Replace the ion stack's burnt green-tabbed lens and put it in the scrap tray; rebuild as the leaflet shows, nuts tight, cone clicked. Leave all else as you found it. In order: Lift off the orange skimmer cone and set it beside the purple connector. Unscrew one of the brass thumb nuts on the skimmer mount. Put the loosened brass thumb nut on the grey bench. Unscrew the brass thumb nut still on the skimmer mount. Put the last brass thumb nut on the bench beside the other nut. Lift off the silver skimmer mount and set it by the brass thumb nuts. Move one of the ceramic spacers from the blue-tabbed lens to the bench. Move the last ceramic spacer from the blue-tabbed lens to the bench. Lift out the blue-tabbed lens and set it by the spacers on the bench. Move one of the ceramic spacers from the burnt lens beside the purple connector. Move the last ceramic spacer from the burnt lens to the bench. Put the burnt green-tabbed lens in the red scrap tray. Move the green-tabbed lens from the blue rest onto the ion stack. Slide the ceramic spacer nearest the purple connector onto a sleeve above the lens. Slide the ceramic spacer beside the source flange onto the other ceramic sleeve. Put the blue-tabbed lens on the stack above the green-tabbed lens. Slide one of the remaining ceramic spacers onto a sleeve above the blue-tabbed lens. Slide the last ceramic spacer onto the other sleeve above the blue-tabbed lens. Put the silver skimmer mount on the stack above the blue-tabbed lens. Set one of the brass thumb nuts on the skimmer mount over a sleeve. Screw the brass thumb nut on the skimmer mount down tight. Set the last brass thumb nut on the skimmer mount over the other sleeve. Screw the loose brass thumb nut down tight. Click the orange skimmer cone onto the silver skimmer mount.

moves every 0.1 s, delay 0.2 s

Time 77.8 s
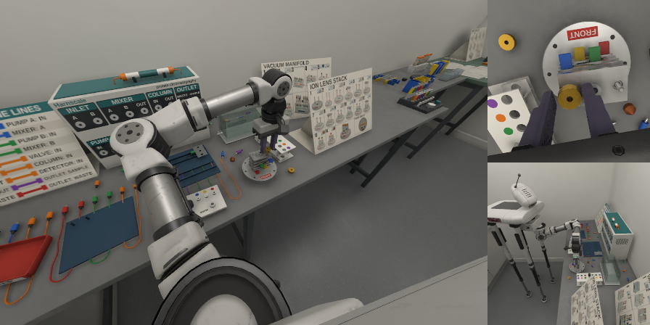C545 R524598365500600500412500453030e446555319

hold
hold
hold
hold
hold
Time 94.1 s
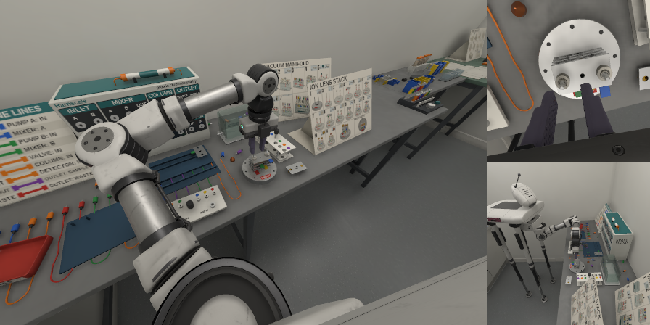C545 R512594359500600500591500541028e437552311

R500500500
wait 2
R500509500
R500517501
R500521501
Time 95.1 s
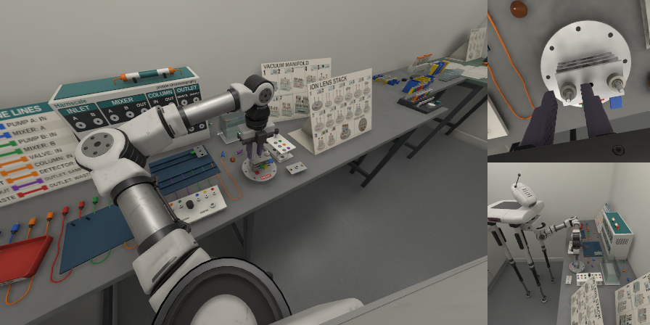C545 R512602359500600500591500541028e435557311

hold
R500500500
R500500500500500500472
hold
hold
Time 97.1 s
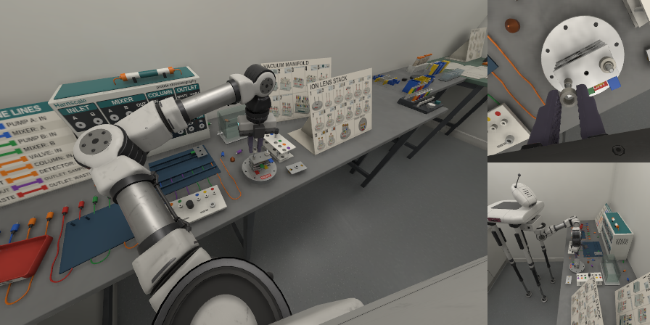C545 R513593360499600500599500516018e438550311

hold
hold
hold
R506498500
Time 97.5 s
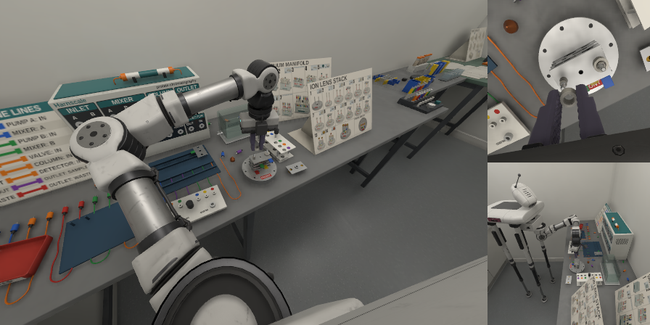C545 R514592360499600500599500516018e438549311

R514496502
R529496504
R541498507
R550499508
R554500509
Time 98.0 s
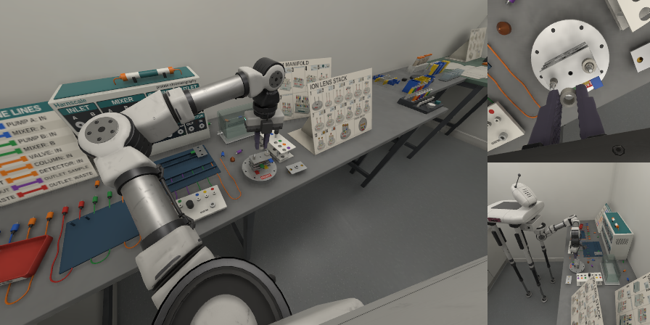C545 R524591361499600500599501516018e446547316

R555500508
R555500509
R555501509
R555503509
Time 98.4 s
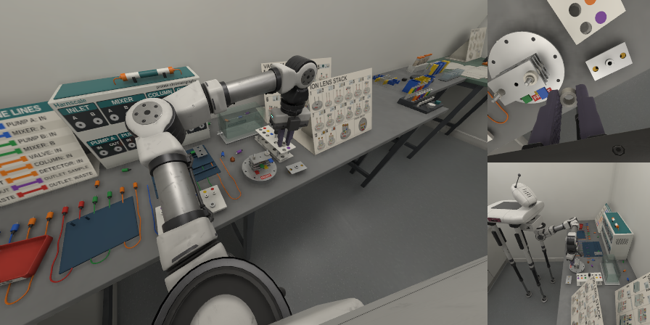C545 R543591364499600500599501516018e464545326

R553510508e549509516
R549519507500500500500
R540533506
R529543505
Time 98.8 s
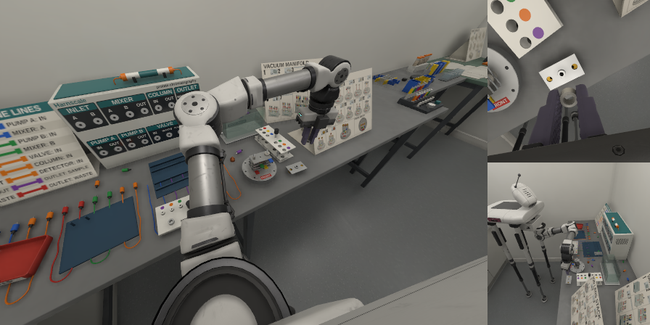C545 R565593367499600500599501516018e484548332

R516550503
R506550501
R501543500
R500534500
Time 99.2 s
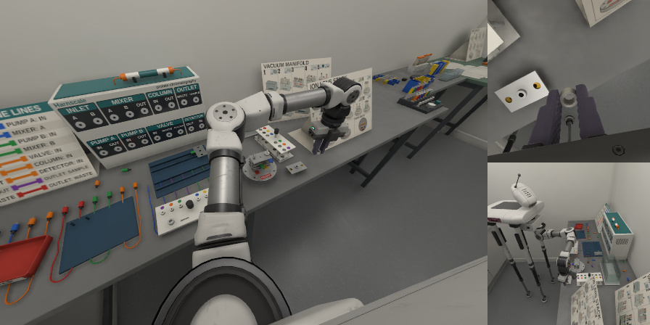C545 R575610369499600500599501516018e491557335

R499522500
R499514500
R499507500
R500505500500500500510
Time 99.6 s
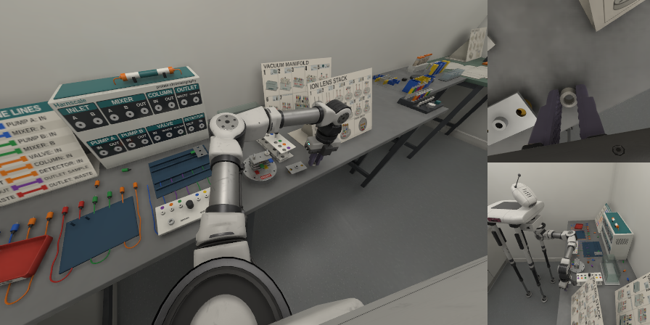C545 R575623369499600500599501516018e490562336

hold
hold
hold
hold
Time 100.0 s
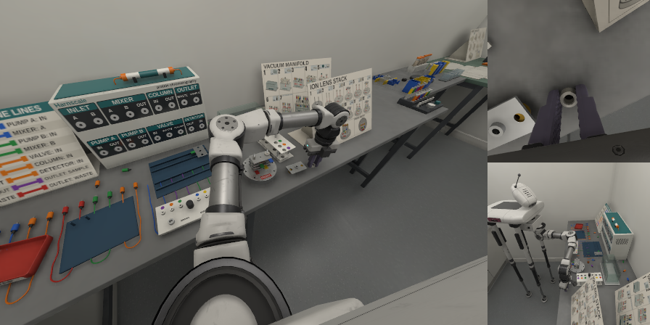C545 R575624369500600500599500516018e490562336

hold
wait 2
R501496500
R501488500
R501472500
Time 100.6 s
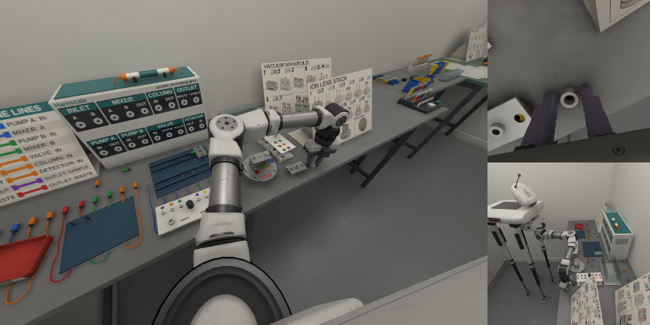C545 R575623369499600500599500516028e490562336

R499459500
R496450500
R491448500
R480453498
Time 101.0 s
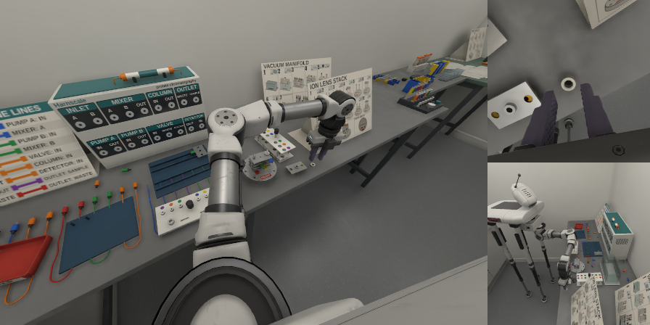C545 R575609369500600500599500516028e490555335

R468461497
R456475496500500500500
R449487496
R446497495e450501487
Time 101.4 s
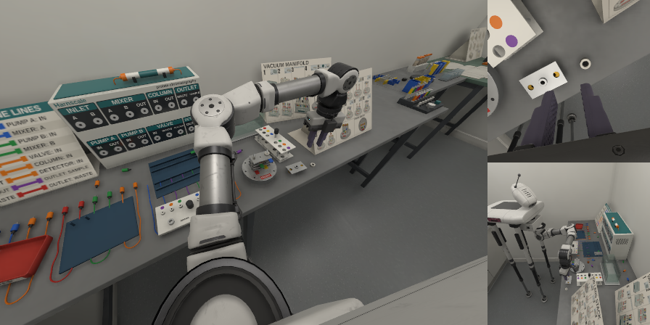C545 R561593368500600501599500516028e480547331

R446501495
R447503495500500500500
R449503495
R455503495
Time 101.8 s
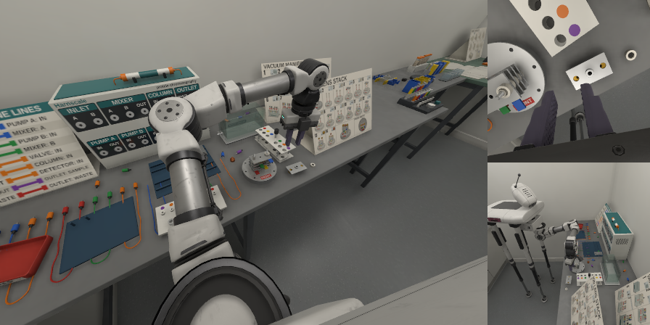C545 R539593366500600501599500516028e461547325

R463502496
R475501498
R484501499
hold
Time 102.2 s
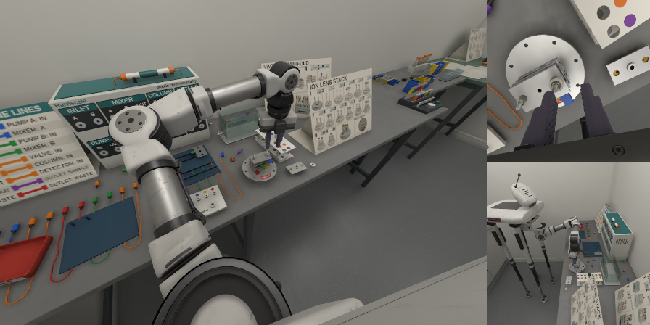C545 R525594365500600501599500516028e448548318

hold
R500500500
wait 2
R500508500
R500516500
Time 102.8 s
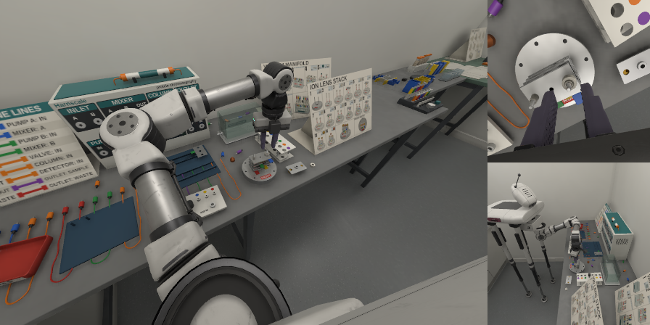C545 R524594365500600501599500516028e447548317

R500521500
R500519500
R500514500
R500509500
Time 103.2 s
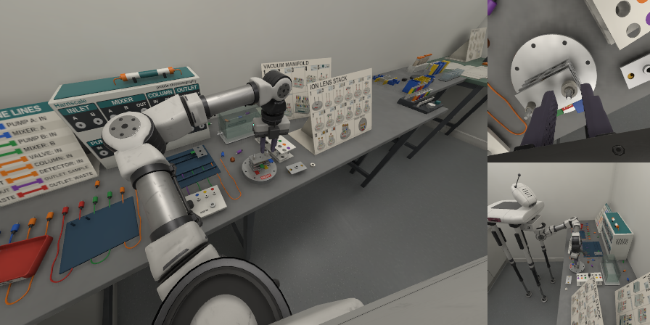C545 R524602365499600501599500516028e446551318

R500505500
hold
hold
R500499500500500500472
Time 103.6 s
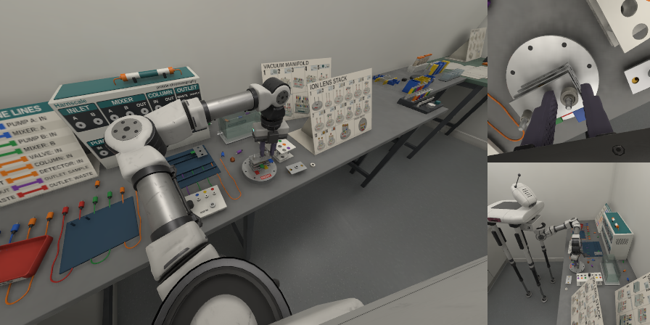C545 R524604365500600501599500516028e446552318

hold
hold
hold
hold
hold
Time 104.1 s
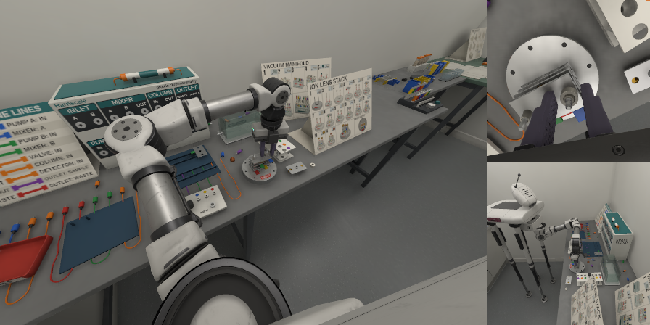C545 R524604365500600501599500516018e446552318

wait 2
R500498500500493500500
R500495500500486500500
R500491500500481500500
R500488500500482500500
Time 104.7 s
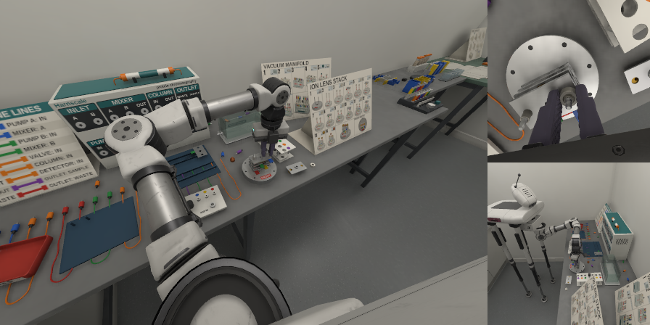C545 R524603365500600501598500522017e446551318

R500481500500489500500e502492498
R500475500500496500500
R504478500
R507487501
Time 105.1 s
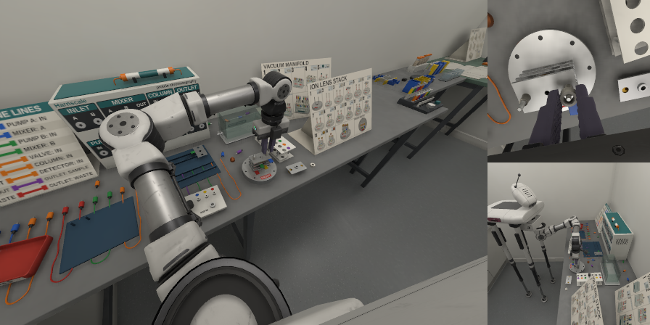C545 R524597365500600501591500541017e447547317

R506495501
hold
hold
hold
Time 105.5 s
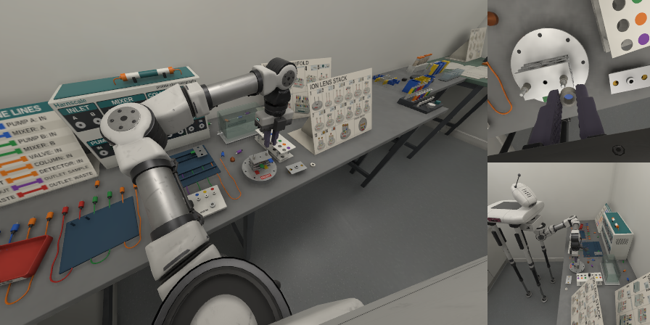C545 R526592365499600501591500541017e449546317

R505498501
R513496502500501500500
R527496505500502500500
R539498507500503500500
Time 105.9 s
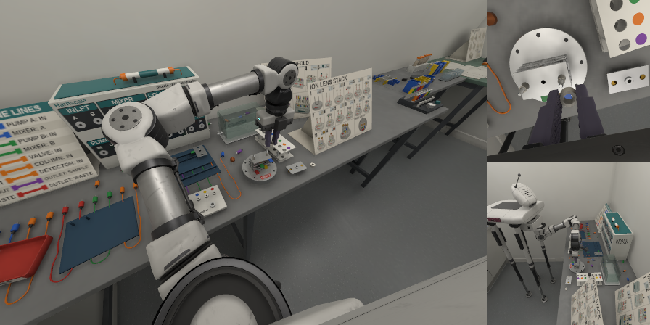C545 R529591365500600501592500540017e451545319

R549499508500504500500
R553500508501504500500
R554500508501504500500
R554501509500504500500
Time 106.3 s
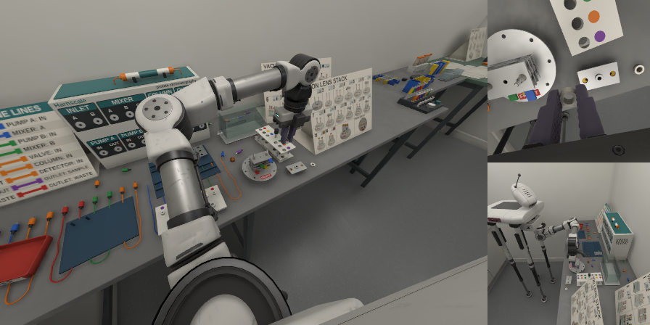C545 R549590368499600501594500535017e466544326

R554501509500504500500
R553504509500504500500
R551511508501504499500
R547521508501504499500
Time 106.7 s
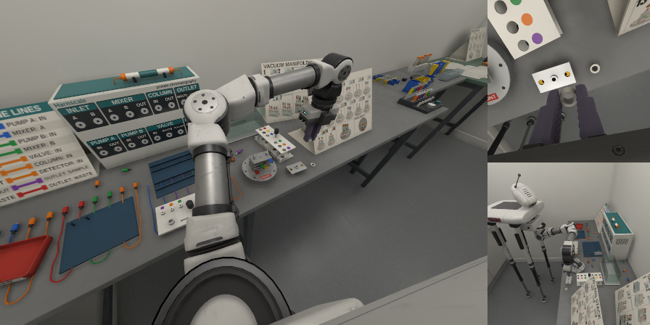C545 R571591372499600500595501530017e487545332

R537534506501504500500
R527543505500504500500
R514549503500504500500
R506548502500503499500
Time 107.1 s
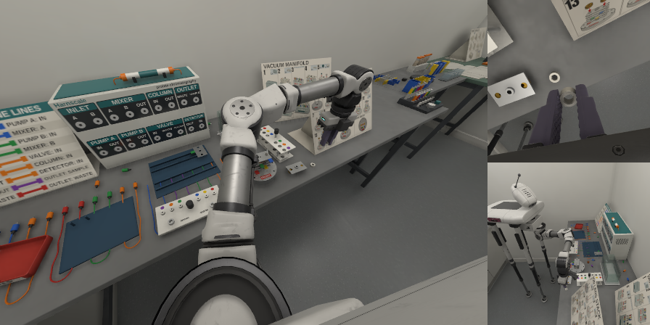C545 R584603374499600501597501525017e502552334

R501542500
R500533500
R499522500
R499513500
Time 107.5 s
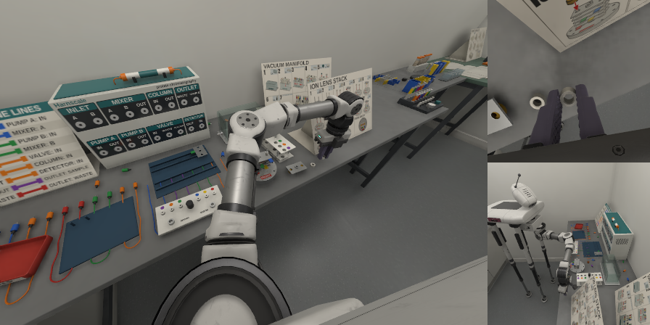C545 R585621374500600501597500522017e502561336

R499507500
R500505500500501500511
hold
hold
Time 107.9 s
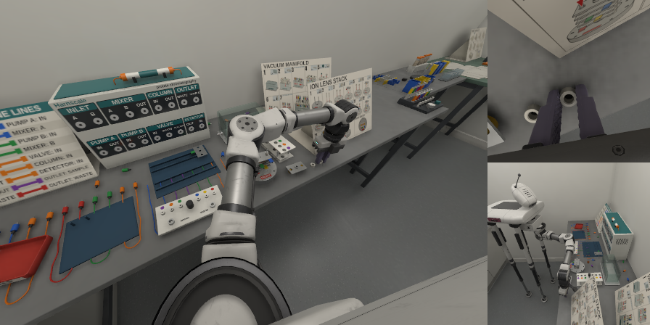C545 R585624374500600501598500522017e502562337

hold
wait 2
R500494500
R500485500500500500540
R501468500500499500540
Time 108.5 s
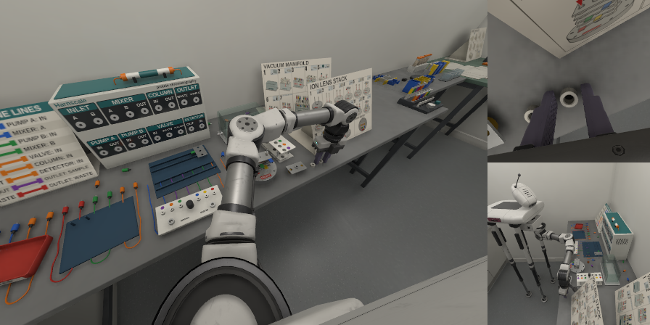C545 R585623374500600501598500521028e502562336

R499456500500498500540
R495447499500497500540e498477495
R488447497500497500540e492477495
R475453495500496500529
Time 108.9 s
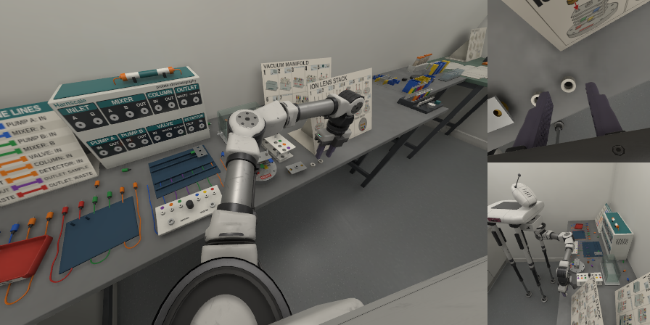C545 R584608374500600501597500524060e502555335

R462464493500496500500
R450479491500495501500
R446491490500496500500
R444499489500496500500
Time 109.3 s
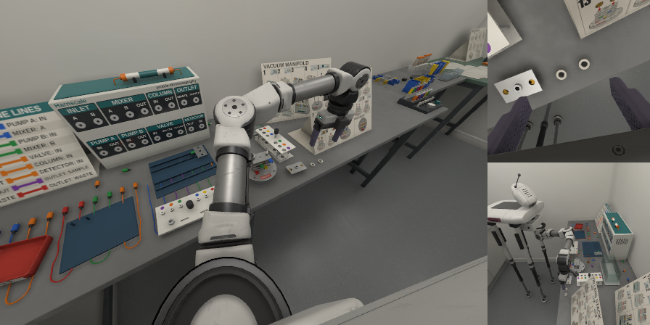C545 R574593372500600501596499528089e489547332

R443501489499496500500
R443502489499496500500
R443502490499496500500
R444503489499496500500e451503478
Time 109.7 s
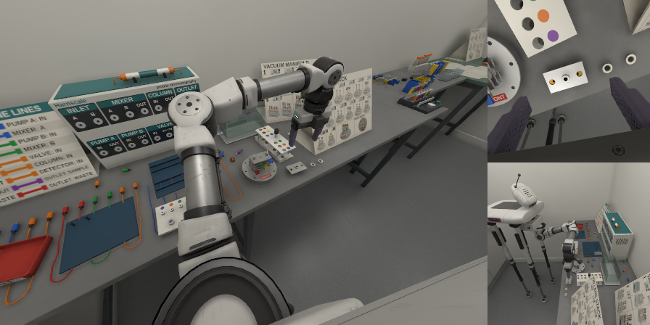C545 R548592367500600501594499535089e466545326

R446503490499496501500e455504477
R452502491500497501500e461504477
R460501493500498500500
R472501494
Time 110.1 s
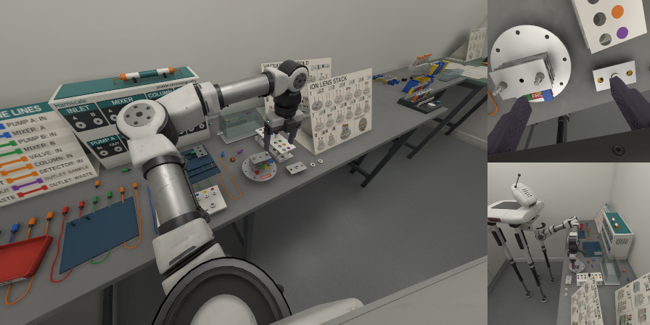C545 R526594363500600501592500540089e448546317

R483501497
R493501498
hold
R500500500
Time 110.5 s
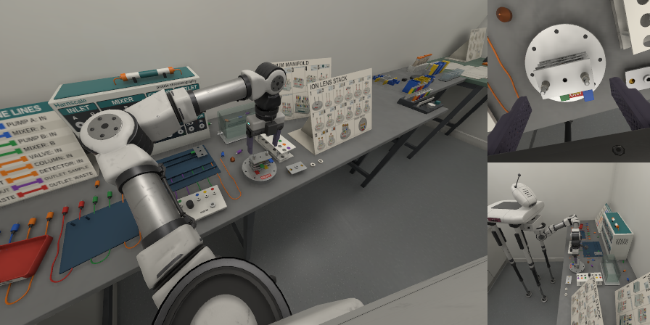C545 R518594362500600501592499540089e441547312

hold
hold
R500514500
R500528500
R499531501
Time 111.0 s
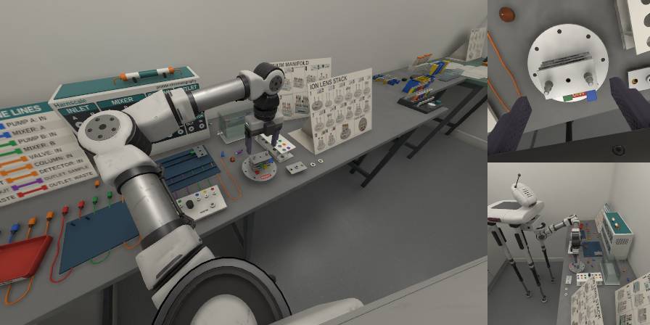C545 R518597362500600501592500540089e441547313

R500522501
R500514500
R500509499
R500505500
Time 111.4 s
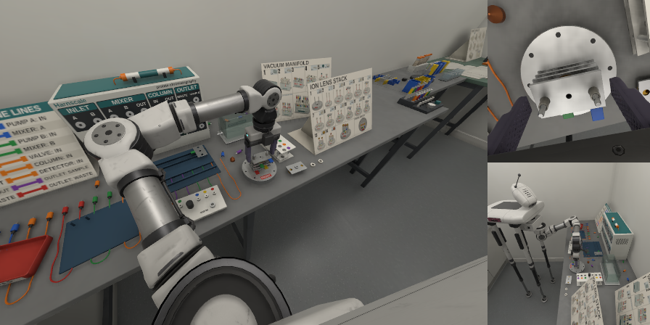C545 R518606362500600501592500540089e440552314

hold
hold
R500500500500500500460
R500500500500500500460
R500500500500500500460
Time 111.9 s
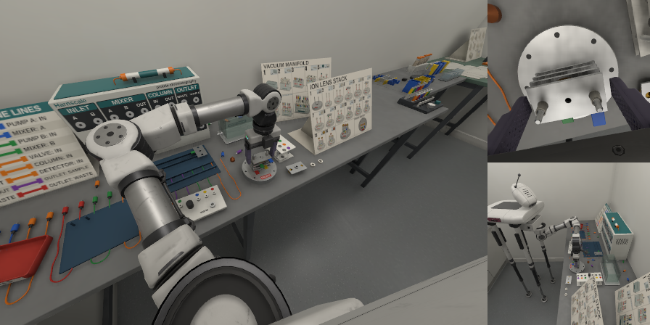C545 R518607362500600501592500540089e440552314

hold
R500500500500500500460
R500500500500500500490
R500500500500500500490
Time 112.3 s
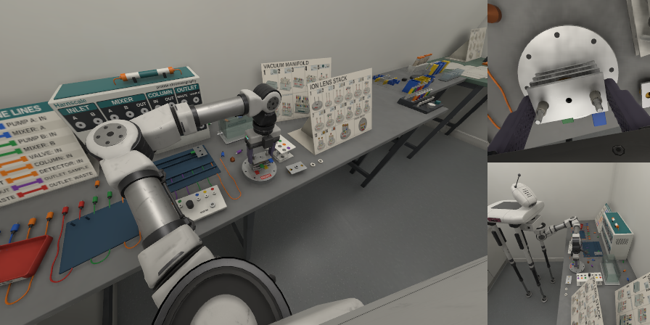C545 R518607362500600501592500540075e440552314

R500500500500500500490
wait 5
R500498500
R500496500
R500494500
R499492500
R499491500
R500488500
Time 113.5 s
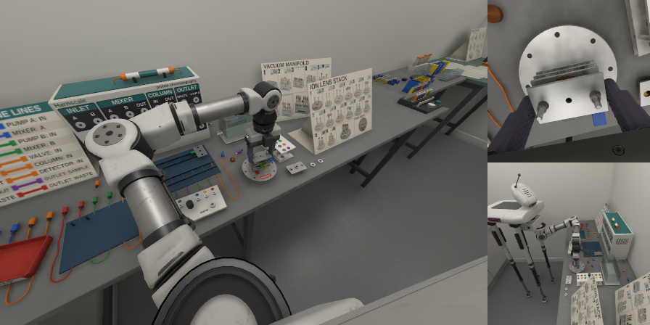C545 R518604362500600501592500540075e440551313

R501478500
R501469500
R504473500
R507484501
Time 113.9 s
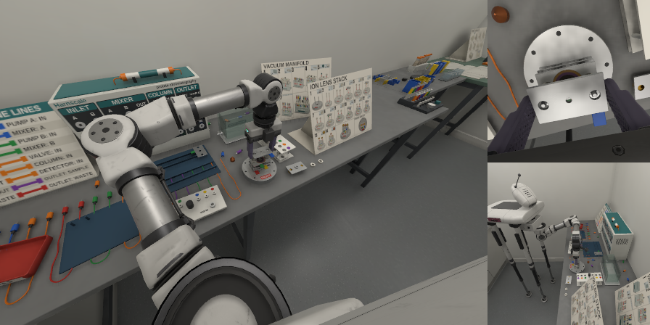C545 R518595362500600501592500540075e441547313

hold
hold
hold
hold
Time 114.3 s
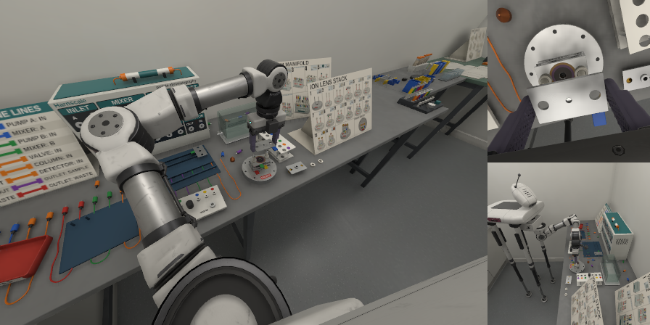C545 R520592362500600501592500540075e443545313

hold
R506497501
R513495502
R527495504500499501500
R539498506
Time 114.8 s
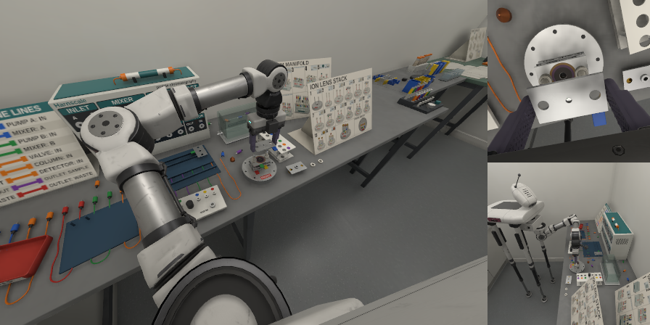C545 R522592363500600501592500540075e445545314

R549500507500498500500e539499524
R553500508e543501524
R554500509501498500500e546501522
R554500509501498500500
